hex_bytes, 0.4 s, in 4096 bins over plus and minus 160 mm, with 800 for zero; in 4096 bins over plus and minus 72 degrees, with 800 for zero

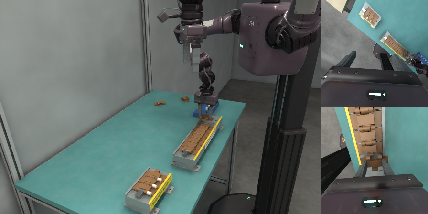R 211 574 1165, 0 100 0, -88 0 47, 43. L 89 203 786, 0 100 0, -11 0 99, 110. Base. Camera 684, -1 41 91, 100 3 0

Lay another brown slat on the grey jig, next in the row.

7E778485F7FA8057F7B9E7FF7FA801800800800000800800800
